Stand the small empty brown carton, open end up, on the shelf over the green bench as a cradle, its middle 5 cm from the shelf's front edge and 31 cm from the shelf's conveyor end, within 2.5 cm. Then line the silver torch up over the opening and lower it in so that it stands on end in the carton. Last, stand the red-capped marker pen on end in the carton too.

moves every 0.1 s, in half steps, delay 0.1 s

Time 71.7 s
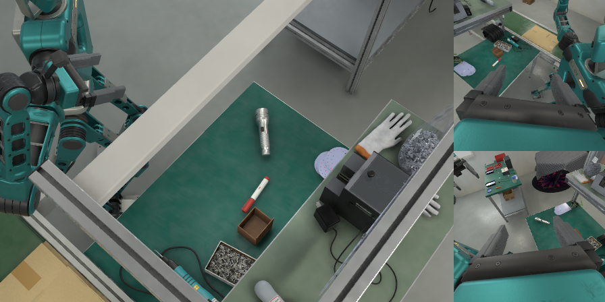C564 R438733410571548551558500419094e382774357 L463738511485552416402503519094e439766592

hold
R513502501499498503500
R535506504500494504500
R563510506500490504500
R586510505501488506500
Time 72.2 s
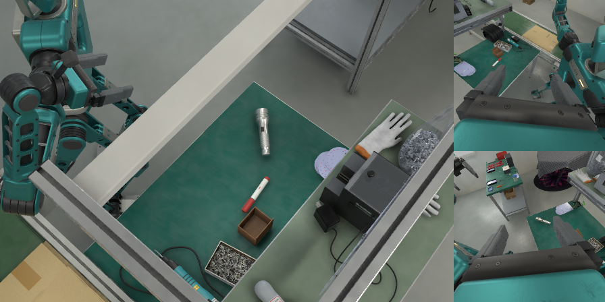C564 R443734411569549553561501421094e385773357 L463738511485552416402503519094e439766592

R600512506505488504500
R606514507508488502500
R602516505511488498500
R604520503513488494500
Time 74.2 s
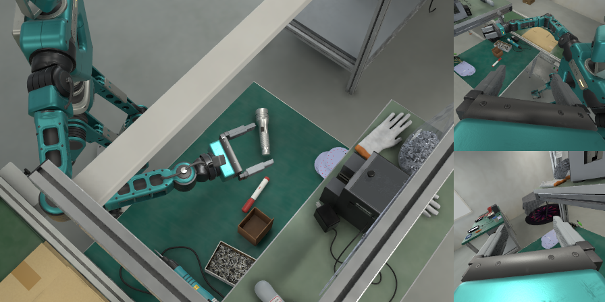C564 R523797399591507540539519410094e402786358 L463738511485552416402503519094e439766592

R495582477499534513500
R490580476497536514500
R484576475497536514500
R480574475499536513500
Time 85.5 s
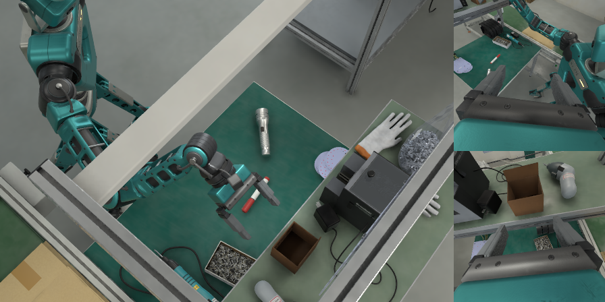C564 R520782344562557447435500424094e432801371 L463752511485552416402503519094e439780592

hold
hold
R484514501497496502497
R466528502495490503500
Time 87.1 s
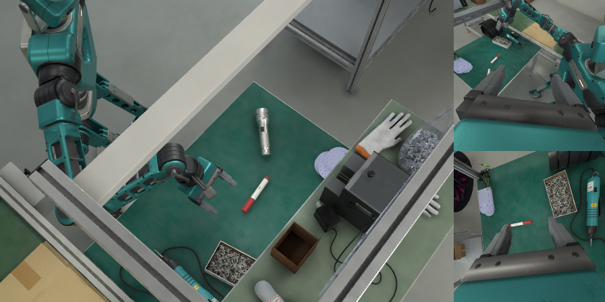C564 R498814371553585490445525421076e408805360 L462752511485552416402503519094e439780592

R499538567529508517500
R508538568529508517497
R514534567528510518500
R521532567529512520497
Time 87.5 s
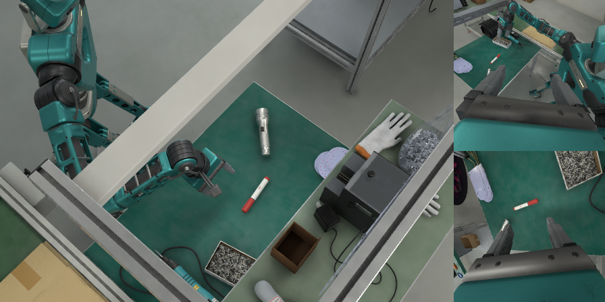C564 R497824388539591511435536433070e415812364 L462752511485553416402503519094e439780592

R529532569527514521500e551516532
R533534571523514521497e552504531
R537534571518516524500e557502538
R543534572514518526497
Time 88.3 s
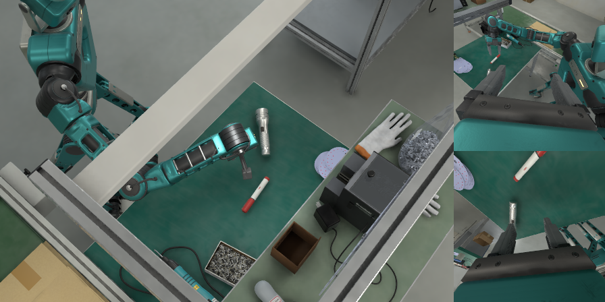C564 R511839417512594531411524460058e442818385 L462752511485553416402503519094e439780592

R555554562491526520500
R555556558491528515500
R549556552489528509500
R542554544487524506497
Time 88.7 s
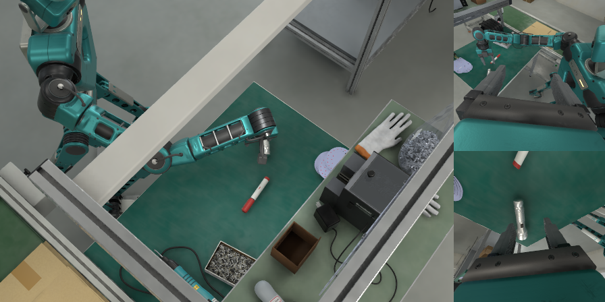C564 R524852433499597525402504480058e455816404 L463752511485553416402503519094e439780592

R532544532489518502497
R519530519493514500497
R509516506
R504504502
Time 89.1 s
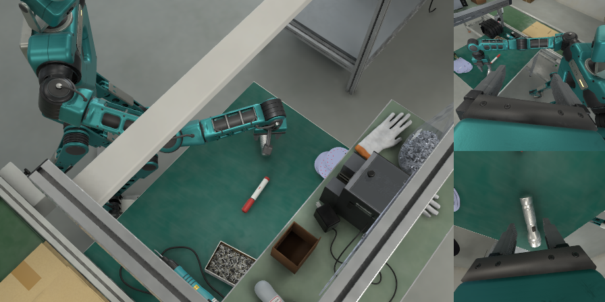C564 R531861441499598517400500495055e460813417 L463752511485553416402503519094e439780592

hold
hold
hold
hold
R497520502
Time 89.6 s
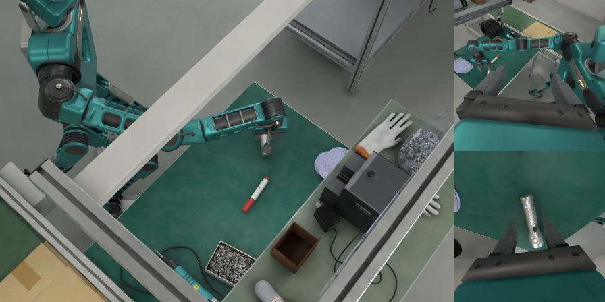C564 R532862441500599517400501495055e460813417 L462752511485552416402503519094e439780592

R494542506501498502500
R495556510
R496558512
R498548508
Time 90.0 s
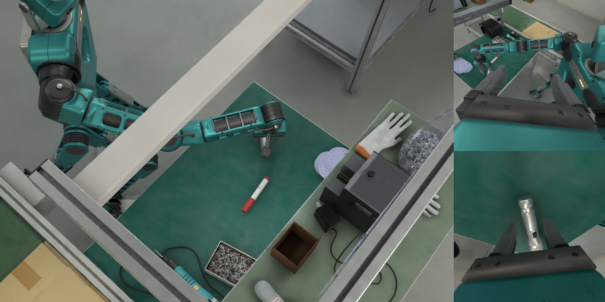C564 R531869442499598518400500495055e459816419 L463752511485552416402503519094e439780592

R499534506
R499518503
hold
hold
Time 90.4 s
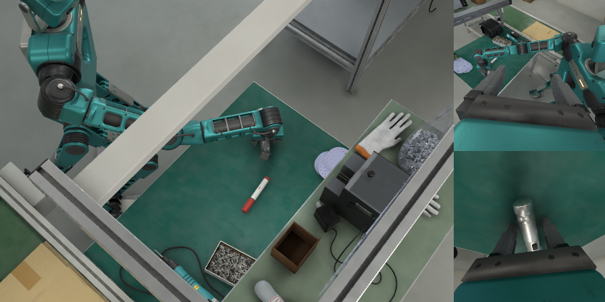C564 R530877444499598518400500495055e459819421 L462752511485553416402503519094e439780592

hold
R500500500500500500460
R500500500500500500460
R500500500500500500460
R500500500500500500460
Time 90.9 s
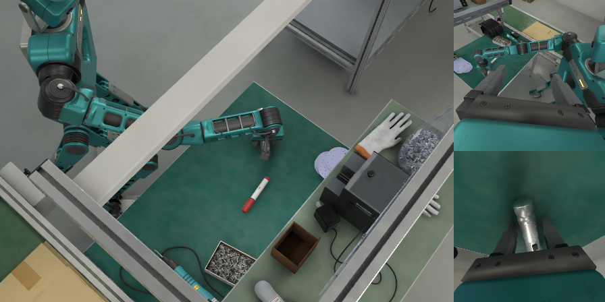C564 R530878444499598518400500495048e459819421 L462752511485552416402503519094e439780592

R500500500500500500460
R500500500500500500465
hold
hold
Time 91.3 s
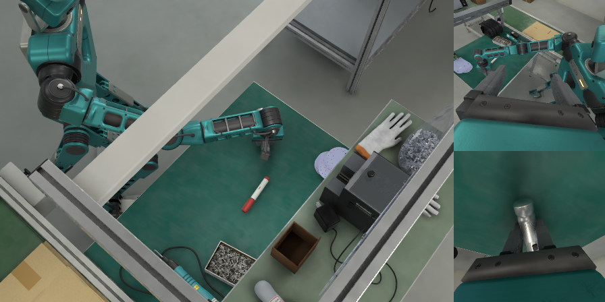C564 R530878444499598518400500495030e459819421 L462752511485552416402503519094e439780592

R500488500
R500468500
R501444494498498497500
R500422488497498495500
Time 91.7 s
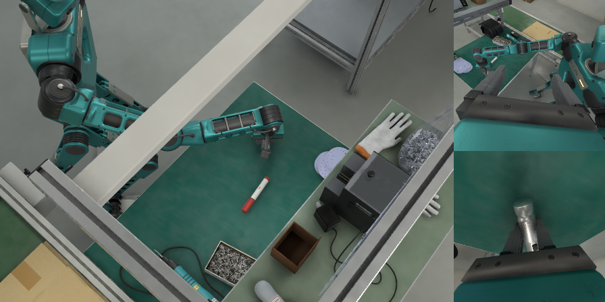C564 R530875444499598517400500494029e459818420 L463752511485552416402503519094e439780592

R497414473494494490500
R497416454488490484500
R495420439483488480500
R495420435481486477500
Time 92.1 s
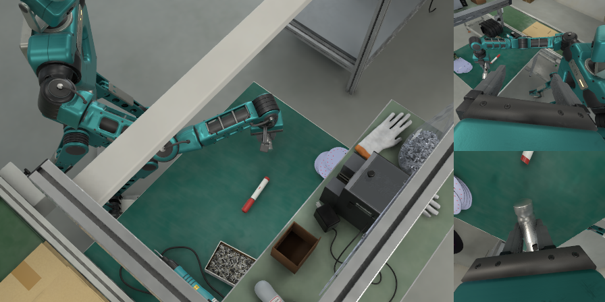C564 R530855436508599509401510488029e457816411 L463752511485552416402503519094e439780592

R494418433479484478500e479476436
R495418432477484479500
R495420432477484479500
R495420432476486477500
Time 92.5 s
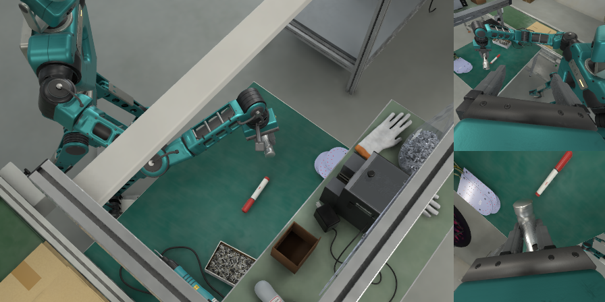C564 R529837421526597494406523473029e453811397 L463752511485552416402503519094e439780592

R495418432475486478500
R494418433476486480500
R494416433476486480500
R495416432474488481500
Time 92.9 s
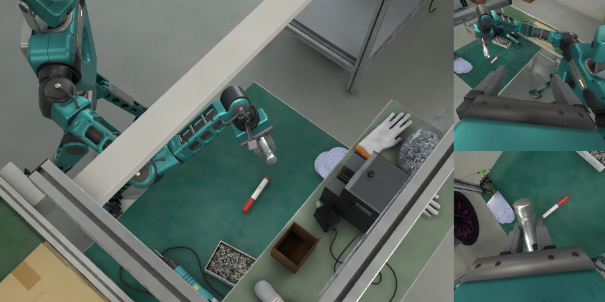C564 R527819405543588480415532458029e447805387 L463752511485552416402503519094e439780592

R495416432472488482500
R494416433472488482500
R494416433472488482500
R494414433472490482500
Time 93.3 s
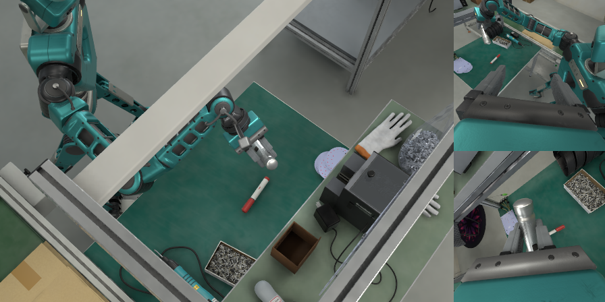C564 R526800390557576467424532443029e442799379 L463752511485552416402503519094e439780592

R494414433471490483500
R492416434469490484500
R492416434471492483500
R492414434471492483500
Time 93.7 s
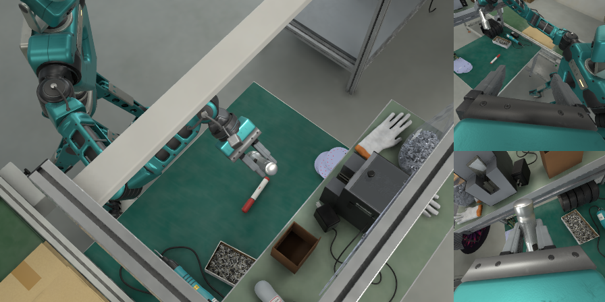C564 R525781375568559457433527431029e435794373 L463752511485552416402503519094e439780592

R492414434469494484500
R492412434467494485500
R490412435467494485500
R490414435469496484500
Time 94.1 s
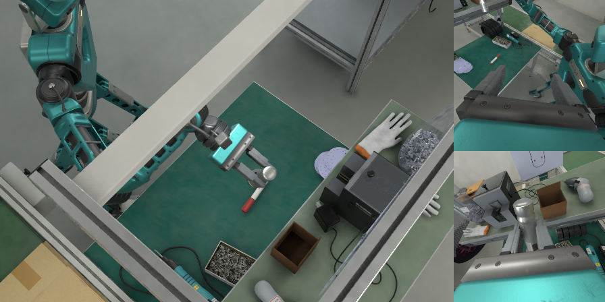C564 R523762360577539448440516422029e430790369 L463752511485552416402503519094e439780592

R491416437469496484500
R491422444471498488500
R492436453476500489500
R494454468483500492500
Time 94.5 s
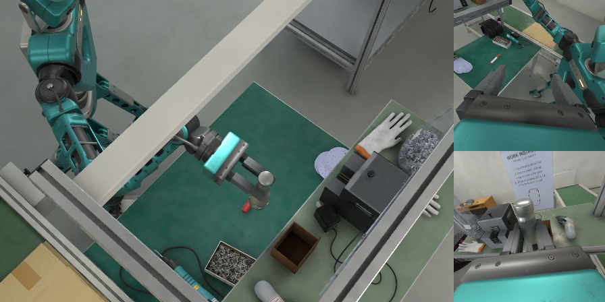C564 R521744347581518444442504418029e426787367 L462752511485553416402503519094e439780592

R496474482490500495500
R497488492496500498500
hold
hold
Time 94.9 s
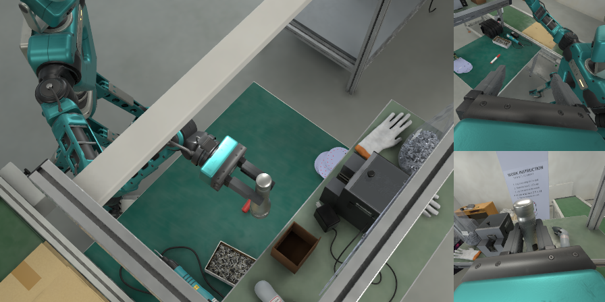C564 R520739343581512443443500418029e426786366 L463752511485553416402503519094e439780592

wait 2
R517502489
R537502477
R555504463
R565504457
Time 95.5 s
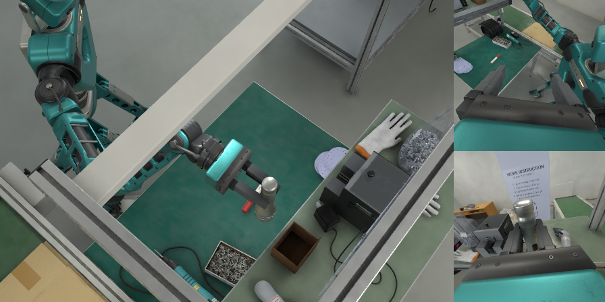C564 R524740341581512443443500418029e428785368 L462752511485553416402503519094e439780592

R562502459
R550500466
R538500474
R528502480
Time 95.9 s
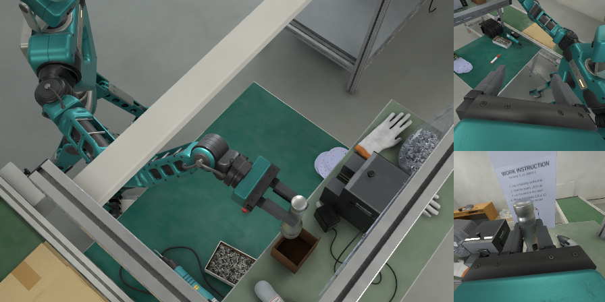C564 R538741332581512443443500418029e438781376 L463752511485553416402503519094e439780592

R519510488
R508522495
R503536498
R501546497
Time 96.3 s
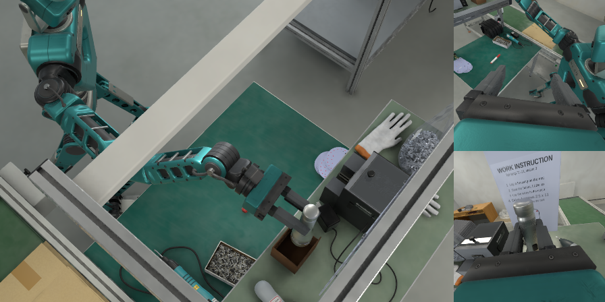C564 R542743329581512443442500418029e440780378 L463752511485552416402503519094e439780592

R499552498
R498554501
R498554501
R500550500
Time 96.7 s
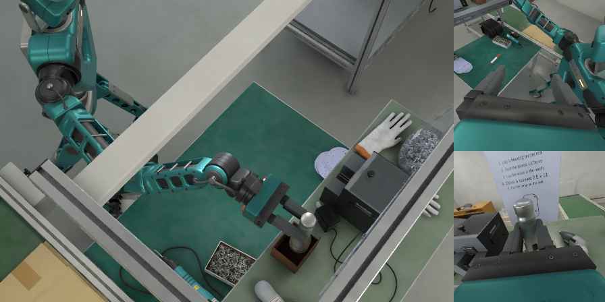C564 R542753328581512443442500418029e437788374 L463752511485553416402503519094e439780592

R500538500
R500524500
R499510498
R500502500
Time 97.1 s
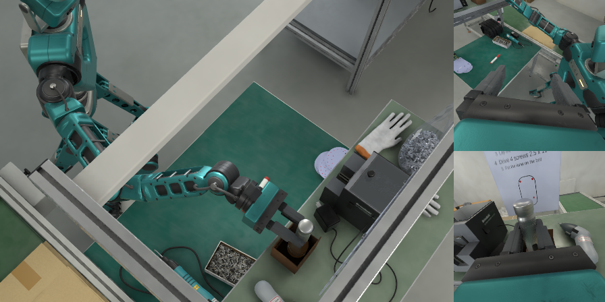C564 R542764328581512443443500418029e434792371 L463752511485552416402503519094e439780592

hold
hold
R500502500500500500513
hold
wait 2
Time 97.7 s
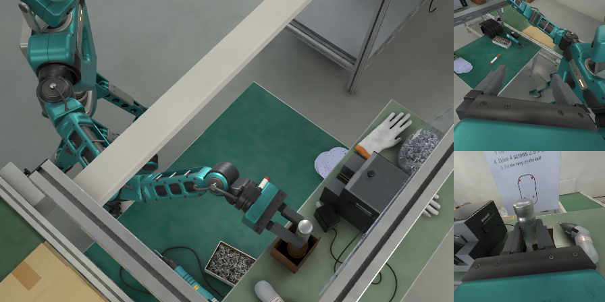C564 R542764328581512443443500418029e433792371 L462752511485552416402503519094e439780592

hold
hold
R492498505
R476496518
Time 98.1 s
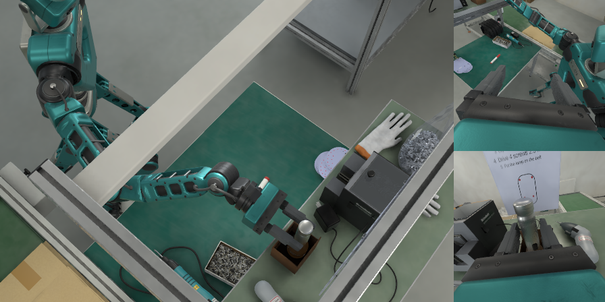C564 R542764328581512443443500418042e433792371 L462752511485552416402503519094e439780592

R459492528
R447490536
R439490543
R436488545
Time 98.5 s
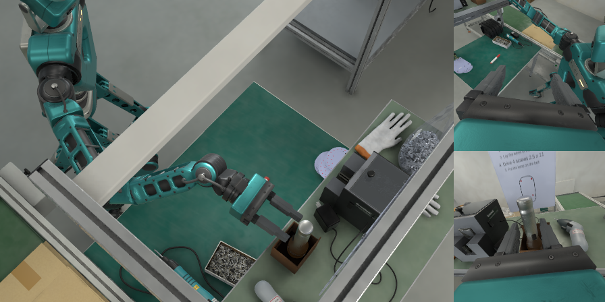C564 R535763333581512443442500418042e426794366 L462752511485552416402503519094e439780592

R445490539
R459494528
R477496517
R492498505
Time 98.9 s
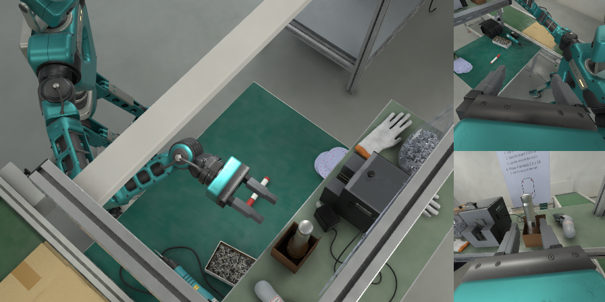C564 R522761343581511443442500418042e416793362 L462752511485552416402503519094e439780592

R498500501
hold
hold
R500512504508500502500
R499526510515500502500
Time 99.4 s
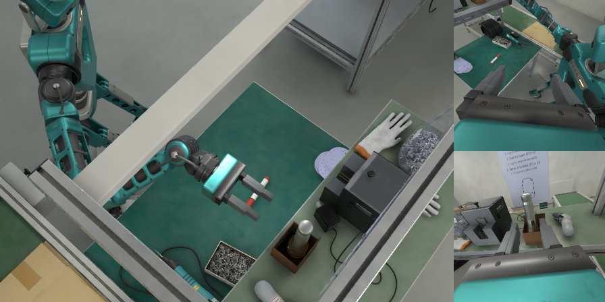C564 R521760344581512443443500418042e415793361 L462752511485552416402503519094e439780592

R498542515525500503500
R497552518533502503500
R498556520535504504500e499498498
R498558523536504505500
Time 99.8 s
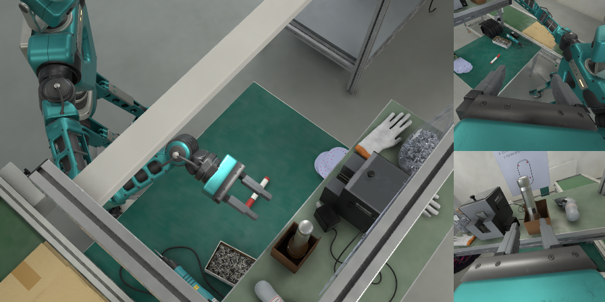C564 R520767346581522445442511419042e414794361 L462752511485553416402503519094e439780592

R497558521536506505500
R497558521536508505500
R498558523536508505500
R496556524536508505500
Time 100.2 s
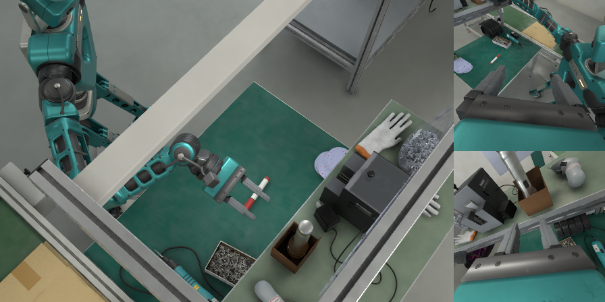C564 R519782351577541451437533429042e415794361 L462752511485552416402503519094e439780592

R495556522535510507500
R495556522535510507500
R496558524536512508500
R495558522534514509500
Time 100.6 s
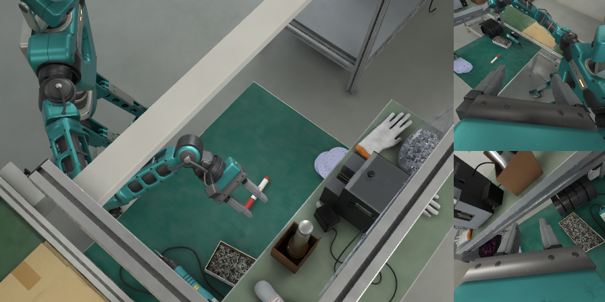C564 R519795357572557459431548446042e415796362 L463752511485552416402503519094e439780592

R496556524533514508500
R496556524532514510500
R495556522532514510500
R495556522532514510500
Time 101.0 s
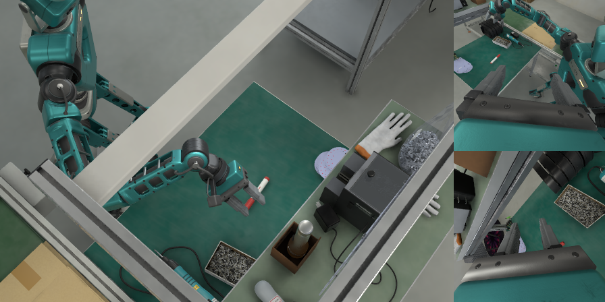C564 R517807362563571469423554467042e417798363 L462752511485553416402503519094e439780592

R493554523531516511500
R494554525531518511500
R494554525529518512500
R493554523529518512500
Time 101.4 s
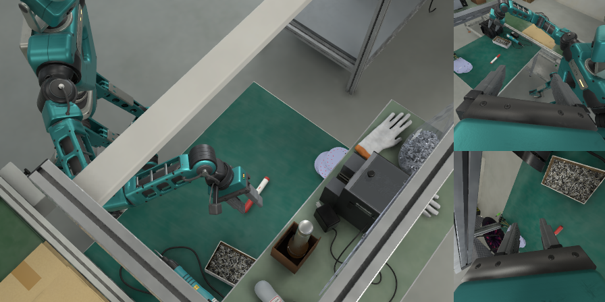C564 R516820367554582480416553491042e419800364 L462752511485552416402503519094e439780592

R495554522530520514500e511510507
R494554525528520515500e514508508
R494552525527518516500
R493552523527520516500
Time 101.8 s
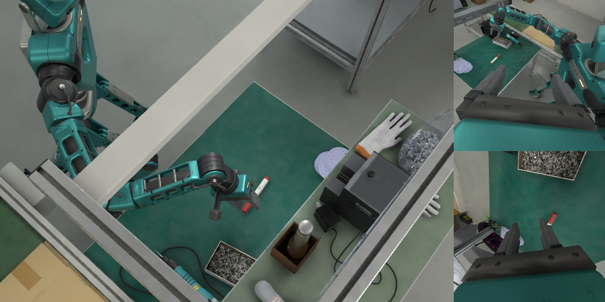C564 R515832372542590493411543515042e422803365 L462752511485552416402503519094e439780592

R494554525525520517500
R494554525525520517500
R494556525523522518500
R496558524522522519500
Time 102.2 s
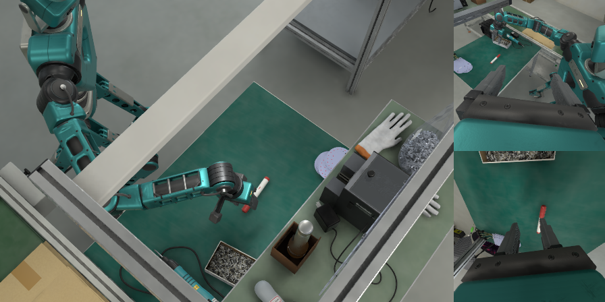C564 R514844378530595506410526536042e426807368 L462752511485552416402503519094e439780592

R499564524521520518500
R501564521520518516500
R502552515516514514500
R503538512508508509500
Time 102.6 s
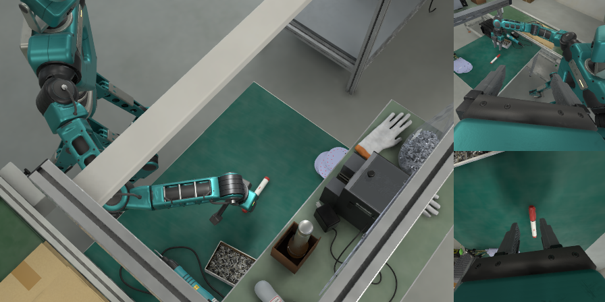C564 R513858383518597518415506552042e430812372 L462752511485553416402503519094e439780592

R501520506503504505500
hold
hold
hold
